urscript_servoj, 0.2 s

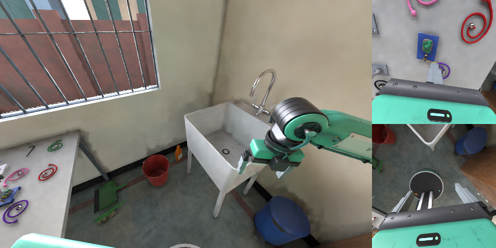R joints 88 52 -69 137 -77 104 -94, 376 -195 302, 0 0 -100, 0 -100 0, 110. L joints 81 102 -107 69 101 -66 -4, 270 863 73, 0 1 -100, 53 -85 -1, 0. Torso joints 621. Base. Camera 138 12 664, 78 9 -62, 12 -99 0
servoj([1.5323, 0.9044, -1.2127, 2.3888, -1.3429, 1.8099, -1.6329]) # right
rq_move(0) # right
servoj([1.4101, 1.7849, -1.8672, 1.2056, 1.7707, -1.1595, -0.0684]) # left
rq_move(255) # left
set_torso([0.621])
set_base([0.000, 0.000, 0.0000])

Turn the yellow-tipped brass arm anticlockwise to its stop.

servoj([1.5325, 0.9030, -1.2130, 2.3873, -1.3436, 1.8101, -1.6333]) # right
servoj([1.3988, 1.8024, -1.8908, 1.2520, 1.7736, -1.1249, -0.0459]) # left
rq_move(254) # left
